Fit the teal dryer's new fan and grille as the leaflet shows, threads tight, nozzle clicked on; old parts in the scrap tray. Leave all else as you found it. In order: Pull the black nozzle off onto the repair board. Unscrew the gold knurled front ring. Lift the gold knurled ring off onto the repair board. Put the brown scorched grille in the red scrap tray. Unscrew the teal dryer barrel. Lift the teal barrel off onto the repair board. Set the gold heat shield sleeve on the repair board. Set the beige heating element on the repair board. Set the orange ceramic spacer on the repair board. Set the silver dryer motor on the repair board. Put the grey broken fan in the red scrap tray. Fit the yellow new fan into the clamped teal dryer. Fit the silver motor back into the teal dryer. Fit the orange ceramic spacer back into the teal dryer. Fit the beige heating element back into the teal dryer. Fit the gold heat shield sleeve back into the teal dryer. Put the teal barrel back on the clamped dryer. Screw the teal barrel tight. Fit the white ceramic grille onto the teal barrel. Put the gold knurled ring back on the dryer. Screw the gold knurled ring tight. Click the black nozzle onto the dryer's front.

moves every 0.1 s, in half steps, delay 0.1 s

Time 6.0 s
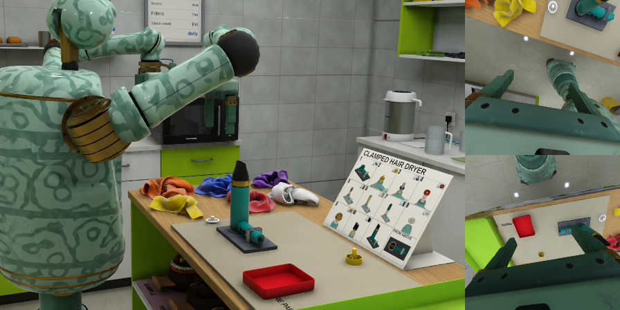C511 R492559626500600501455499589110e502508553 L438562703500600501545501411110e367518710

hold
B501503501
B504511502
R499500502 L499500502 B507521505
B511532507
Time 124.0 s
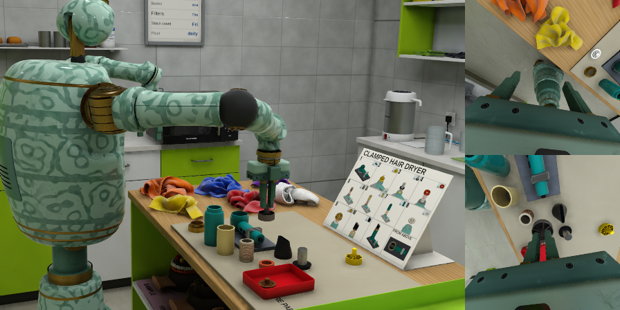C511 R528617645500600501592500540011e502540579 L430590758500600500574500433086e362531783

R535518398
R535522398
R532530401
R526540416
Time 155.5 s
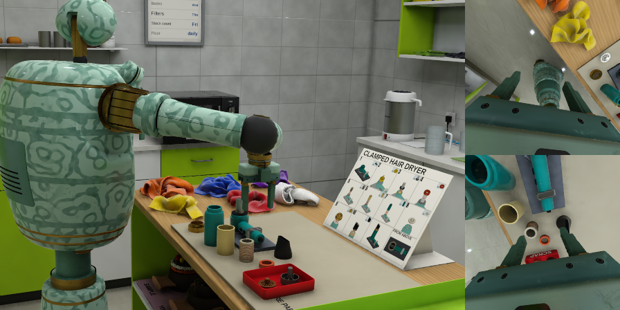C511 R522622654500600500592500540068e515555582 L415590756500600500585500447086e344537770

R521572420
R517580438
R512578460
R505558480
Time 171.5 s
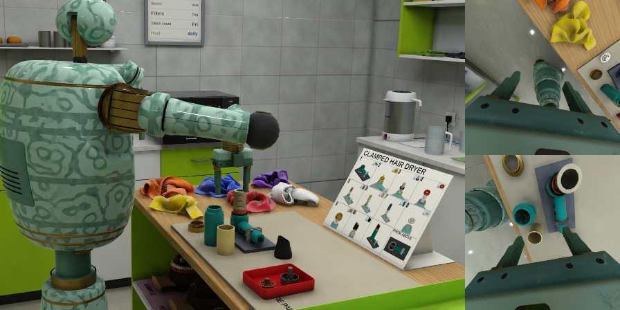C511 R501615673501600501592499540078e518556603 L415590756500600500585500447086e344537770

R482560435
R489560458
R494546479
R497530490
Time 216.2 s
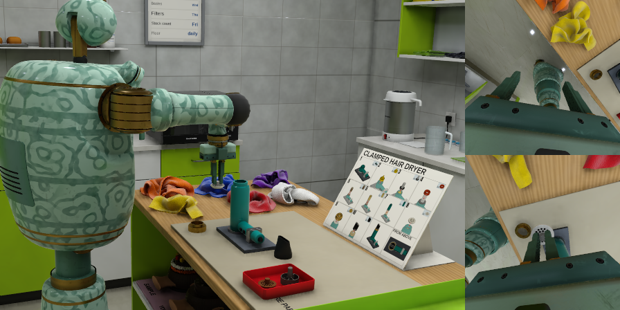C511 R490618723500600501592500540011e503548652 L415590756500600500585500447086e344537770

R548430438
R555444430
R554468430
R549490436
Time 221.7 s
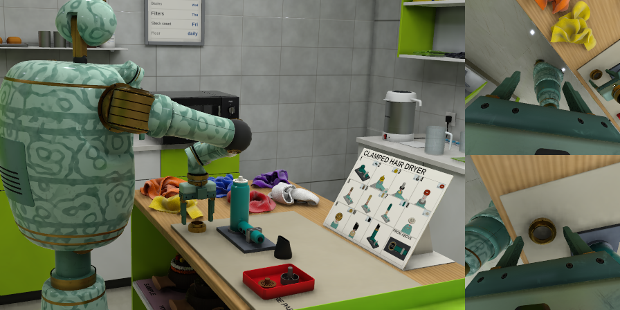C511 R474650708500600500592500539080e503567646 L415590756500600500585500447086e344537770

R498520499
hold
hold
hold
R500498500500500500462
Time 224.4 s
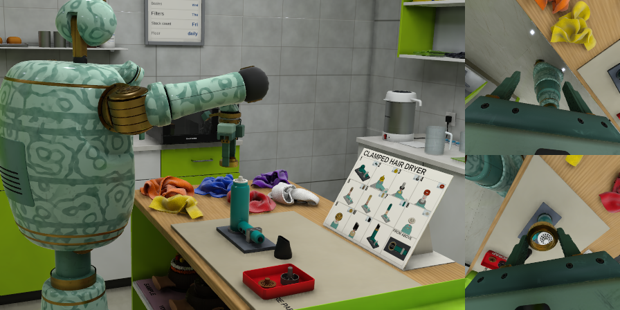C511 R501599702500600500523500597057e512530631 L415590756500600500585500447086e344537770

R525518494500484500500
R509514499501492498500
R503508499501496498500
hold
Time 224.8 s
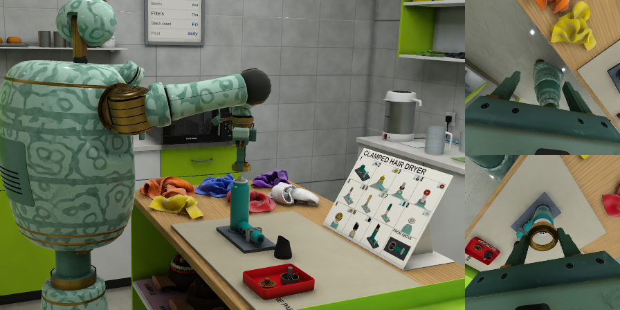C511 R508602700500600500510500600057e514532628 L415590756500600500585500447086e344537770

hold
hold
hold
R497508501
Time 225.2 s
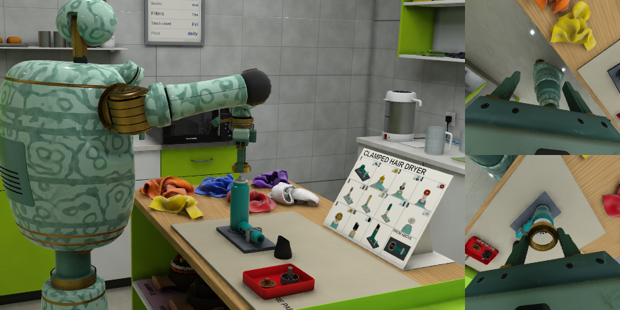C511 R508602700501600500509500600057e514532628 L415590756500600500585500447086e344537770

R496518501
R496528499
R498532499
R500532500
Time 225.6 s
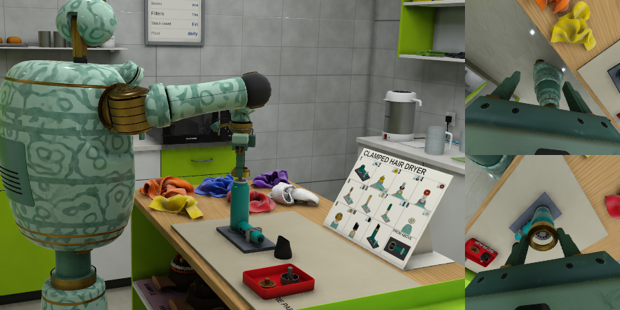C511 R508607700501600500509500600057e514534629 L415590756500600500585500447086e344537770

R500528500
R500514500
hold
hold
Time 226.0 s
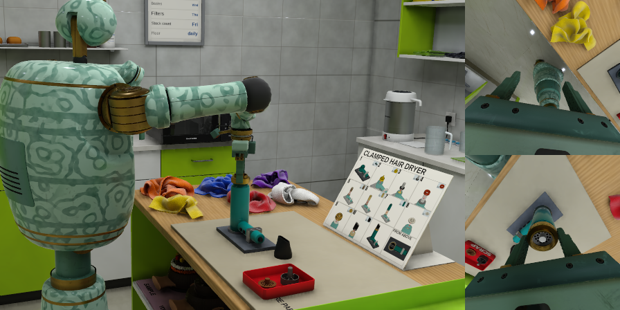C511 R508611700501600500509500600057e514537630 L415590756500600500585500447086e344537770

R498502499500544500500
R498504499500590500500
R498504499500610500500
R498504499500612500500
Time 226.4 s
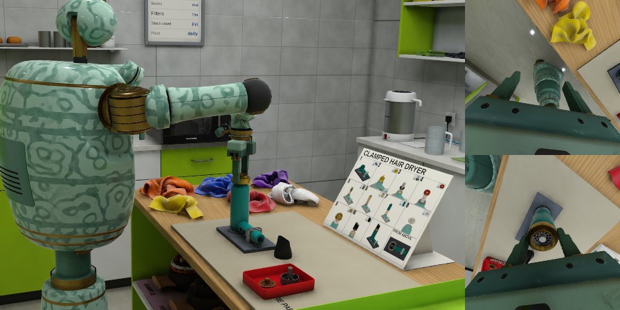C511 R508611700501600500549500587057e514538629 L415590756500600500585500447086e344537770

R498504499501612498500
R498504499501612498500
R498504499501612498500e503526499
R498504499501610498500
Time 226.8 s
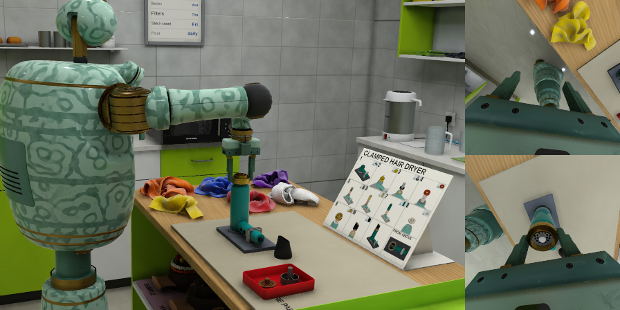C511 R508611700500600500597500522057e514541629 L415590756500600500585500447086e344537770

R498504499501612498500
R496504499501612498500
R496504499499610497500
R496504499499612497500
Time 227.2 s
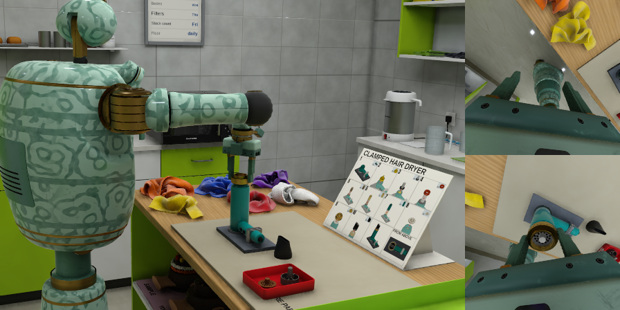C511 R508611700499600500583501444057e515545628 L415590756500600500585500447086e344537770

R496504499499610497500
R496504499499610497500
R496504499498610499500
R496504501498612499500
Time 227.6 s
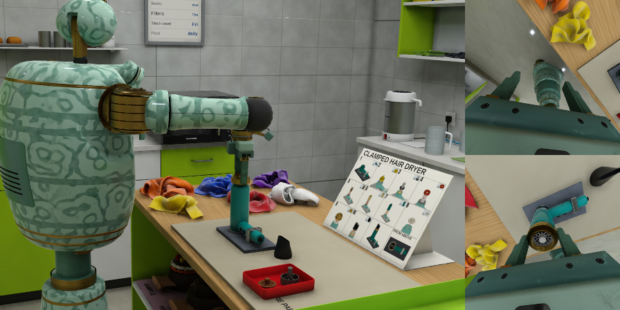C511 R508611700500600501515501401057e515549627 L415590756500600500585500447086e344537770

R496504501498612499500
R496504501498612499500
R496504501499612502500
R496504501499610502500
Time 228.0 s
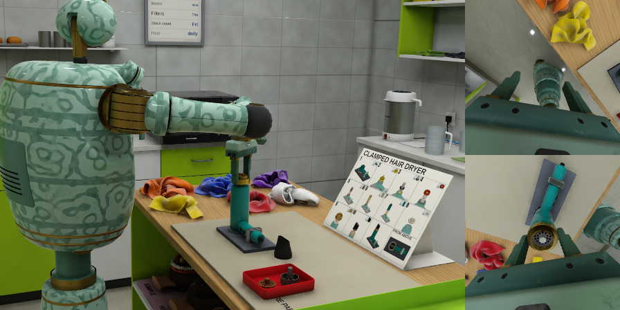C511 R508612700500600500437501422057e515554627 L415590756500600500585500447086e344537770

R495504502500610500500
R495504502500604500500
R495504502502566501500
hold
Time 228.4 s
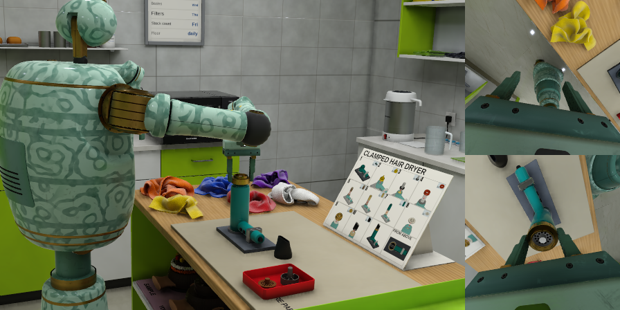C511 R508612700500600500401500487057e514558627 L415590756500600500585500447086e344537770

hold
R497504503500500500500
hold
hold
R499500502
hold
hold
hold
R500500500
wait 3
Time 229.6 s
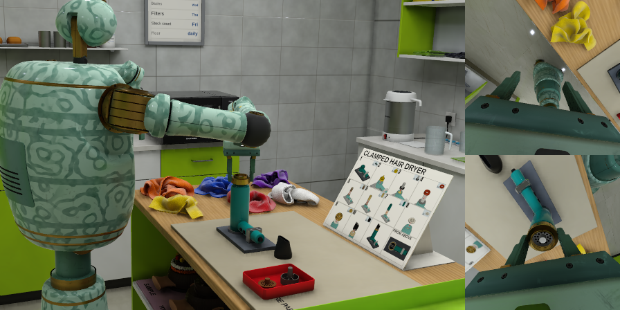C511 R508612700500600500400500492057e514559627 L415590756500600500585500447086e344537770

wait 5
R497502501500496500512
R497502503500486500500
R497502501500448500500
R498500499499412502500
R498500499499394502500
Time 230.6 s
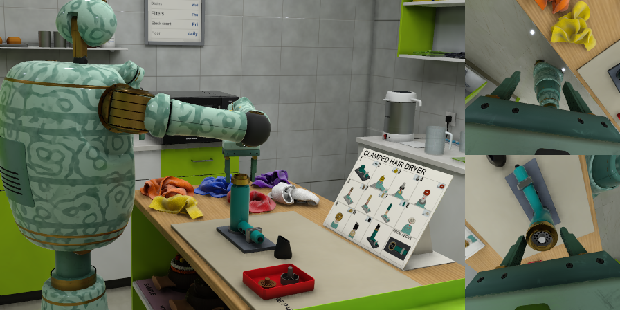C511 R508612700500600500403500474069e514558627 L415590756500600500585500447086e344537770

R500498500500390500500
R501498498500390500500
R499498497499392502500
R498500499499390502500
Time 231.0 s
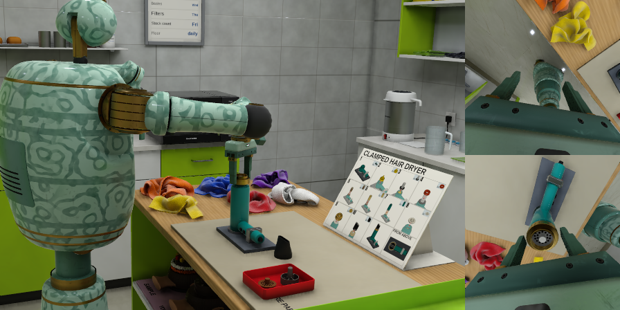C511 R508612700500600500452500412069e515553627 L415590756500600500585500447086e344537770

R500500500499390502500
R500498500499390502500
R498498499501390503500
R498498499502390501500
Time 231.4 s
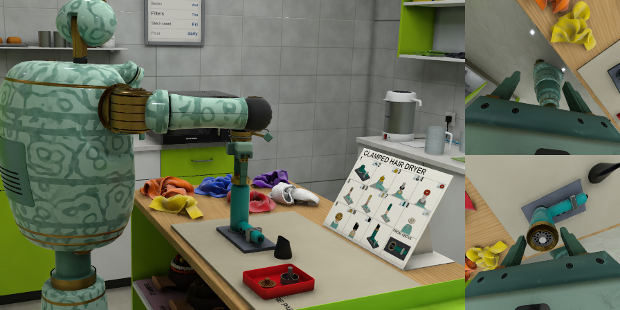C511 R508612700500600499531499405069e515549628 L415590756500600500585500447086e344537770

R501500498500392500500
R501500498500390500500
R500498500499390502500
R500498500499390502500
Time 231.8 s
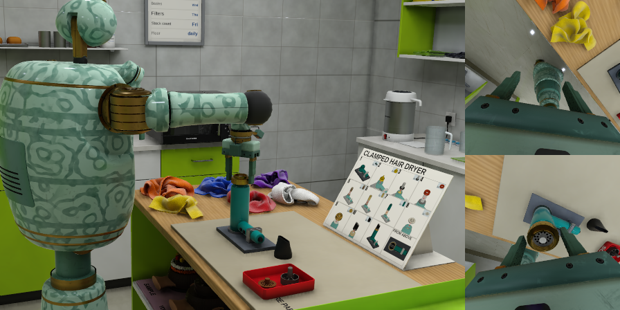C511 R508612700500600499591499459069e515545629 L415590756500600500585500447086e344537770

R500498500499392502500
R499500497501390503500
R501500498502390501500
R500498500500390500500
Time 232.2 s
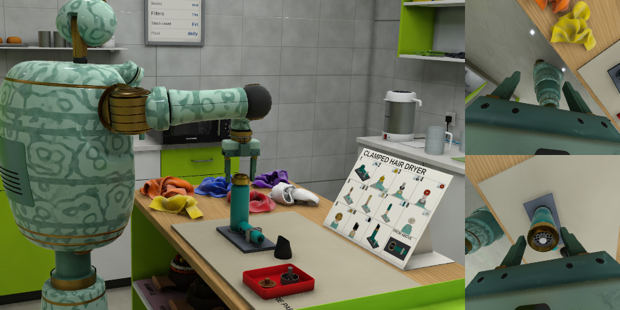C511 R508612700500600499592500539069e515541629 L415590756500600500585500447086e344537770

R498498499500390500500
R500498500499390502500
R500500500499392502500
R500500500500392500500
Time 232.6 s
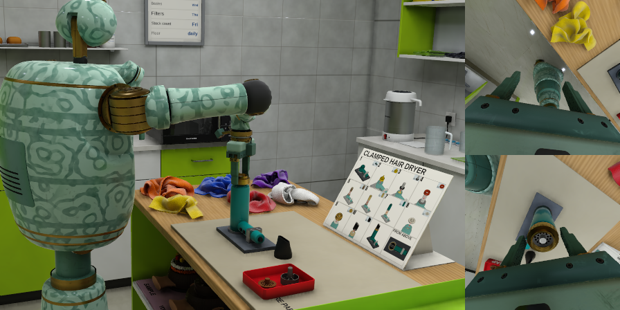C511 R508612700500600500533500594069e514538630 L415590756500600500585500447086e344537770

R498498499500390500500
R499498497499390502500
R498498499499400502479
R500500500500440500500
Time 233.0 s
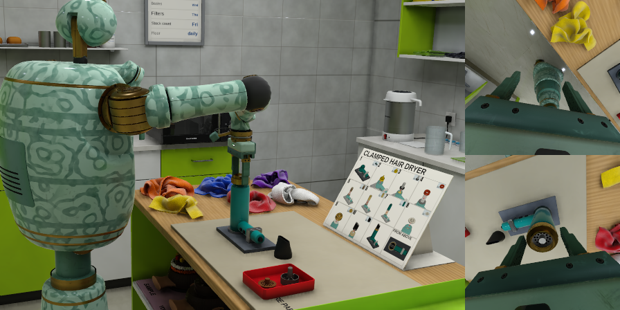C511 R508612700500600500453500589069e514536630 L415590756500600500585500447086e344537770

R500500500500486500500
R499500502500520500500
R499500502500542500500
R500500500500572500500
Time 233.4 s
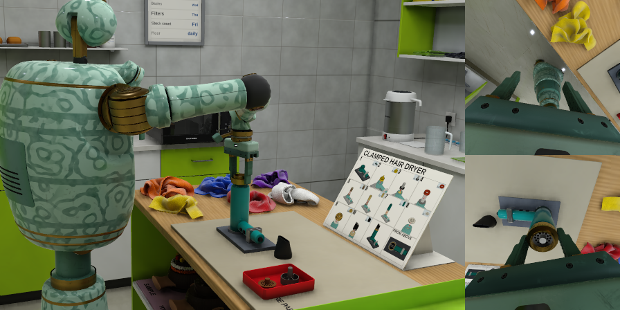C511 R508612700500600500437500578057e514535630 L415590756500600500585500447086e344537770

R500500500501598498500
R500500500501610498500
R500500500501612498500
R500500500501612498500
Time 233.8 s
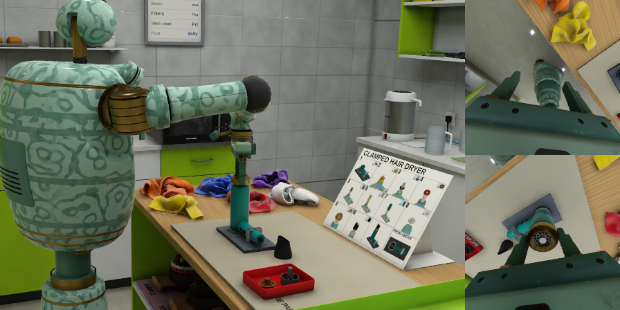C511 R508612700500600500497500600057e514537630 L415590756500600500585500447086e344537770

R500500500500610500500
R498500499500610500500
R499500497501612498500
R499500497499612497500
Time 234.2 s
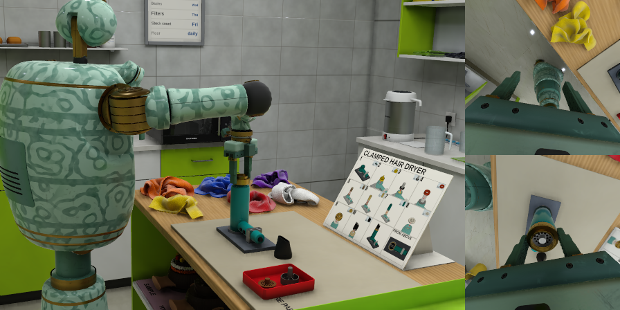C511 R508612700500600500572500569057e514540629 L415590756500600500585500447086e344537770

R499500497499610497500
R499500497501610498500
R499500497501610498500
R497500497499612497500
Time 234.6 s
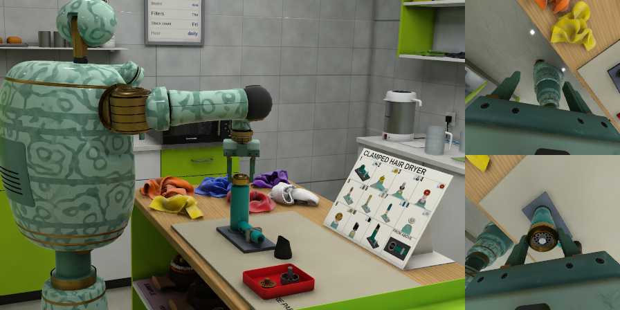C511 R508612700500600500600500493057e515543629 L415590756500600500585500447086e344537770

R496500499499612497500e501524498
R496500499499610497500
R496502499499610497500
R496502499499610497500
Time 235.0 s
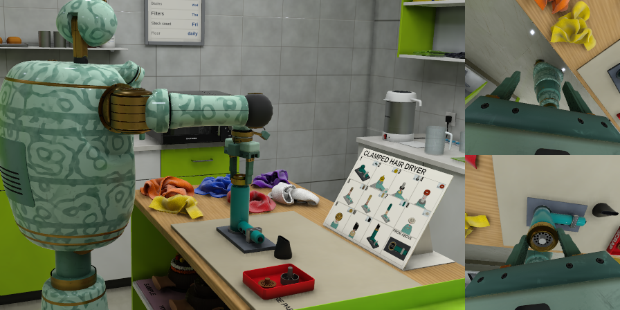C511 R508612700499600500561501421057e515547628 L415590756500600500585500447086e344537770

R496502499499610497500
R494502498498610499500
R494502500498610499500
R496502501498610499500
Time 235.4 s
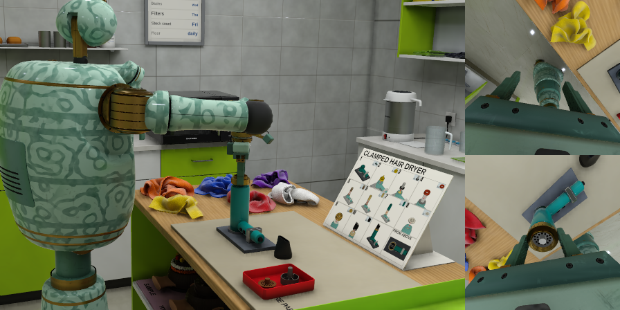C511 R508612700500600501483501402057e515551627 L415590756500600500585500447086e344537770

R496502501499610502500
R496502501499610502500
R495502502500608500500
R495502502500610500500
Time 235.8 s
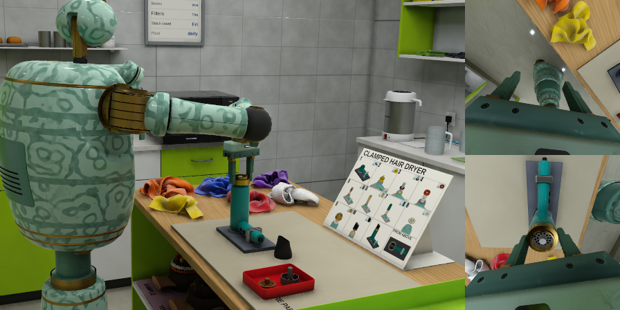C511 R508613700500600500416500446057e515556627 L415590756500600500585500447086e344537770

R495502502500604500500
R497502503500564500500
R497500503500522500500
hold
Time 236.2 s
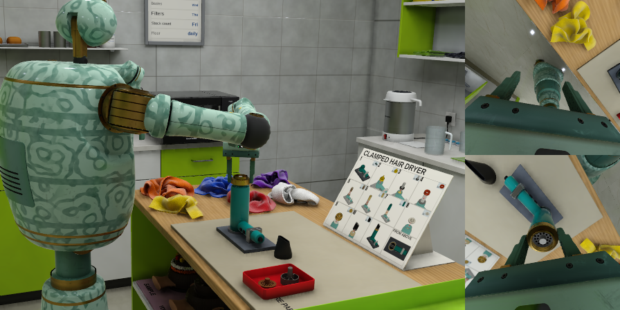C511 R508613700500600500401500513057e514560627 L415590756500600500585500447086e344537770

hold
R500500500500500500500
hold
hold
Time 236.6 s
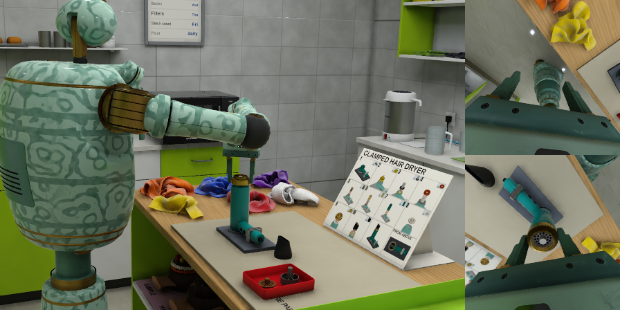C511 R508613700500600500401499515057e514560627 L415590756500600500585500447086e344537770

hold
R500500500500500500500
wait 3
R497500501500496500512
R497500503500484500500
R497500501500448500500
R498500499500414500500
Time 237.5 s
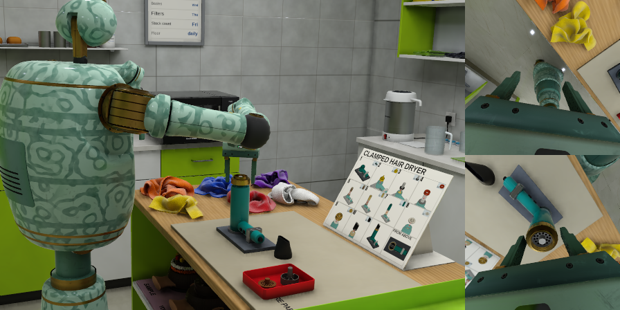C511 R508613700500600500400500510069e514560627 L415590756500600500585500447086e344537770

R499500497500398500500
R500498500499394502500
R500498500499394502500
R500500500499394502500
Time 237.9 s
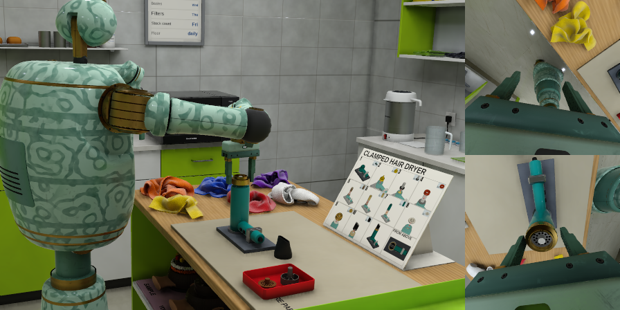C511 R508613700500600500418500442069e515556627 L415590756500600500585500447086e344537770

R501498498502394501500
R501498498502394501500
R499498497500394500500
R498500499499396502500
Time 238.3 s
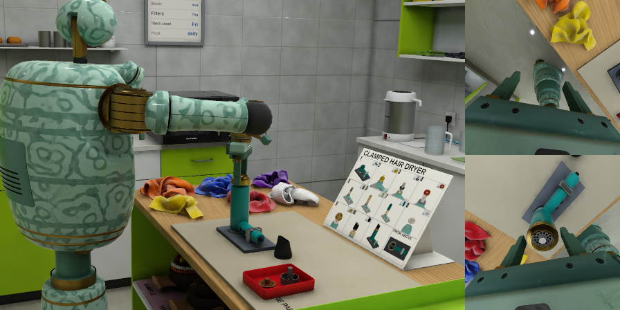C511 R508613700500600500485500401069e515551627 L415590756500600500585500447086e344537770

R500500500499394502500
R500498500500394500500
R500498500500392500500
R498498499500394500500
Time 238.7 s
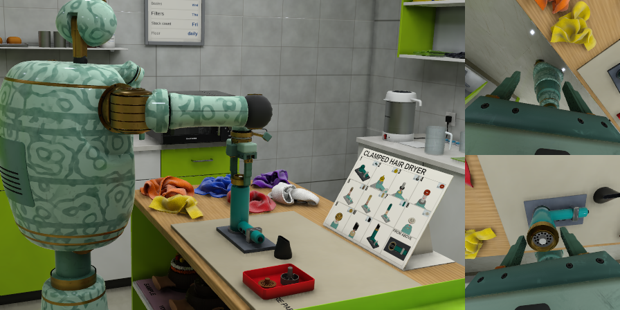C511 R508613700500600499559500419069e515547628 L415590756500600500585500447086e344537770

R498500499499394502500
R501500498499394502500
R501498498499394502500
R500498500502394501500
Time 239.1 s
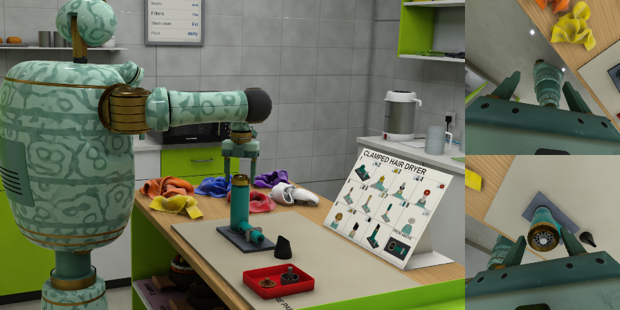C511 R508613700500600499599500486069e515543629 L415590756500600500585500447086e344537770

R500500500500394500500
R500498500499394502500
R500498500499394502500
R501500498500396500500
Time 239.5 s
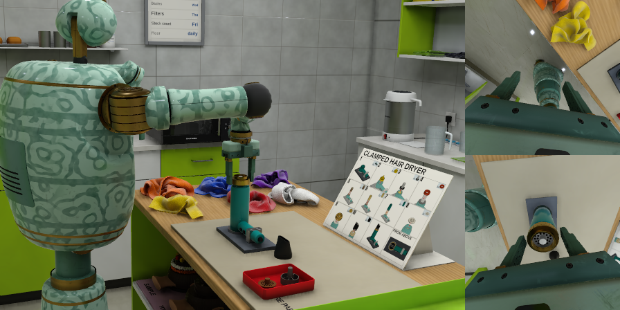C511 R508613700501600500579500562069e514540630 L415590756500600500585500447086e344537770

R499498497500394500500
R498498499499394502500
R500498500499394502500
R500500500499394502500
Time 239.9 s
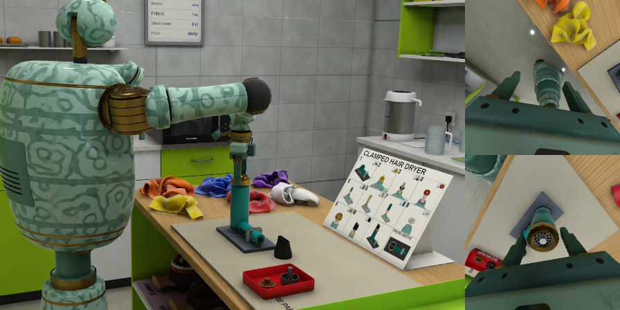C511 R508613700501600500512500599069e514538630 L415590756500600500585500447086e344537770

R498500499499394502500
R498498499500402500479
R500498500500442500500
R500500500500488500500
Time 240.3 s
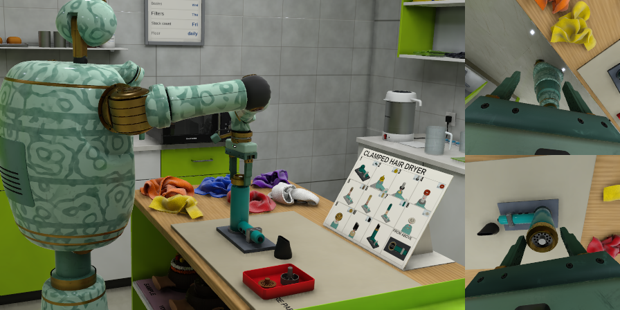C511 R508613700500600500439500579060e514535630 L415590756500600500585500447086e344537770

R498500499500520500500
R498500499500542500500
R500500500500572500500
R500500500500598500490
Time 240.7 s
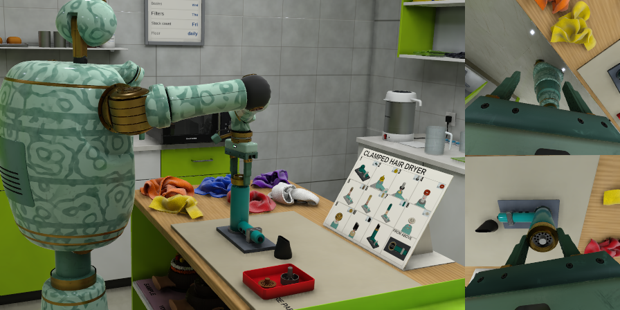C511 R508613700500600500445500584055e514536630 L415590756500600500585500447086e344537770

R500500500501608498500
R500500500501610498500
R500500500501612498500
R498500499501612498500
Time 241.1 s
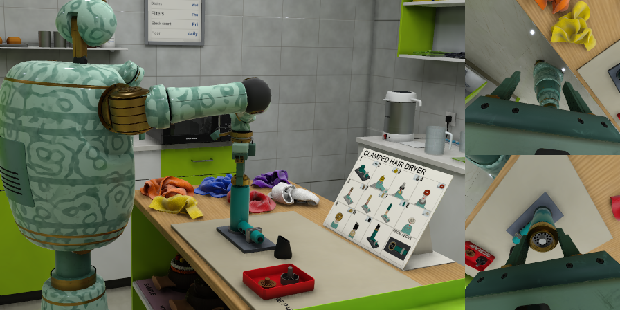C511 R508613700500600500519500598055e514538630 L415590756500600500585500447086e344537770

R498500499499610497500
R498500499499610497500
R499500497499610497500
R499500497499612497500
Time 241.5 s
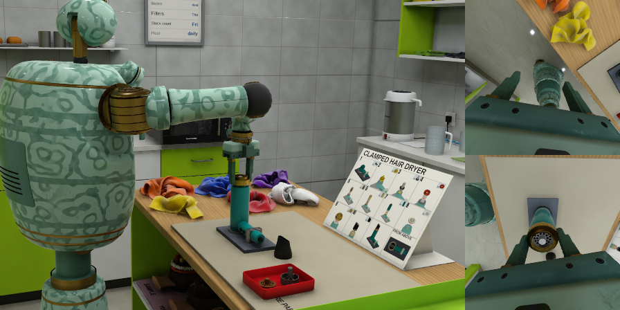C511 R508613700500600500585500552055e514541629 L415590756500600500585500447086e344537770

R499500497499612497500
R499500497499612497500
R497500497499610497500
R496500499497610497500
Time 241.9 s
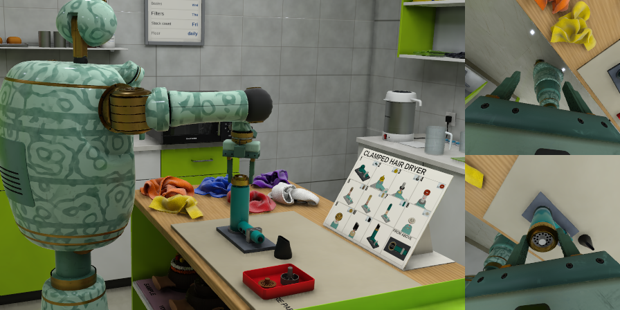C511 R508613700499600500596501471055e515544628 L415590756500600500585500447086e344537770

R496500499496610499500
R496500499497610497500
R496500499496610499500
R496500499496610499500e498528499
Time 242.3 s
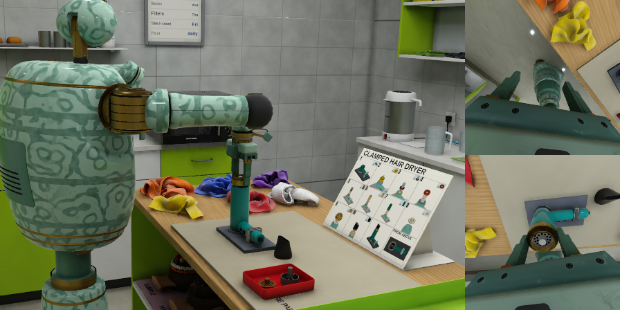C511 R508613700499600501542501409055e515548628 L415590756500600500585500447086e344537770

R496500499496612499500
R496500499498610499500
R496500501498610499500
R496500501498610499500
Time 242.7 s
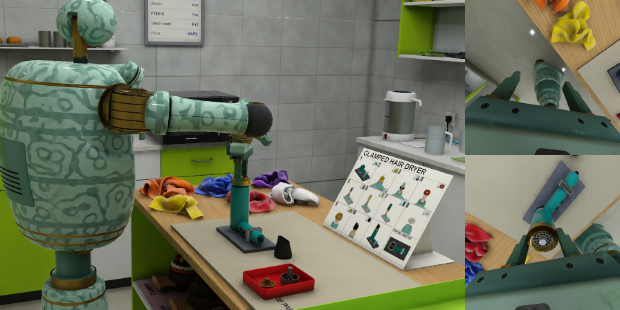C511 R508613700500600501462501407055e515553627 L415590756500600500585500447086e344537770

R496500501498608499500
R496500501497612501500
R496500501500612500500
R495500502500604500500
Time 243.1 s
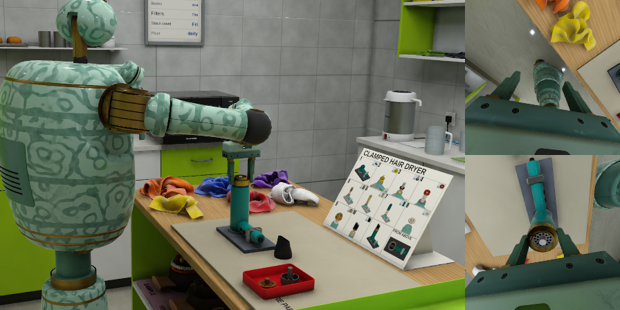C511 R508613700500600501406500466055e514558626 L415590756500600500585500447086e344537770

R497500503500564500500
R497500503500522500500
hold
hold
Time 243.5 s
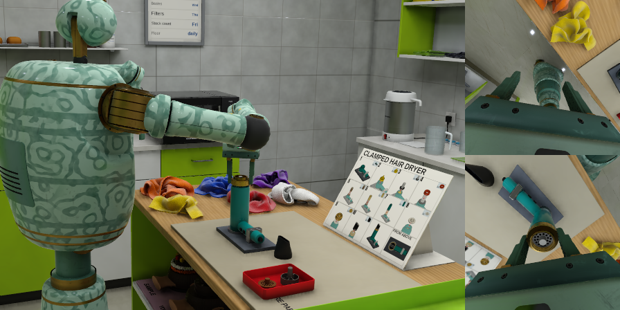C511 R508613700500600501401500515055e514561627 L415590756500600500585500447086e344537770

R500500500500500500500
hold
hold
hold
R500500500500500500500
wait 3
R500500500500500500514
R497500501500494500500
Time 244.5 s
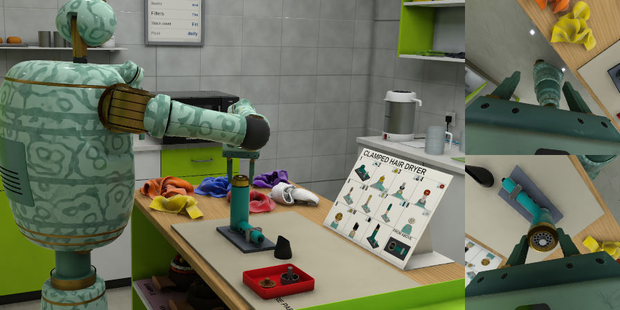C511 R508613700500600501401500516055e514561626 L415590756500600500585500447086e344537770

R497500501500484500500
R497498501500448500500
R498498499499412502500
R498498499499394502500
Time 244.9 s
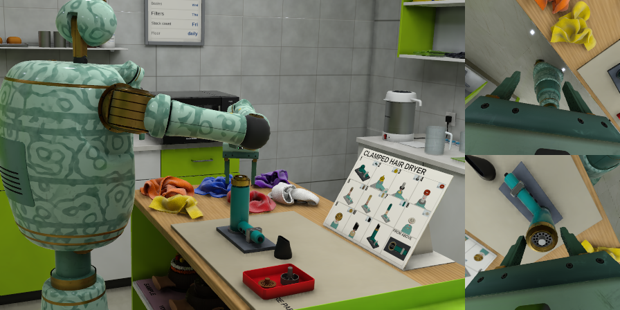C511 R508614700500600501400500498069e514560627 L415590756500600500585500447086e344537770

R500500500500394500500
R501500498500392500500
R501498498499392502500
R500498500499392502500
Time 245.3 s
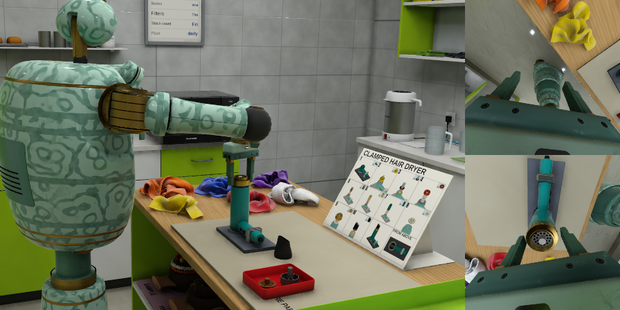C511 R508614700500600500432500427069e515555627 L415590756500600500585500447086e344537770

R498498499500394500500
R498498499500392500500
R499500497500392500500
R500500500499392502500
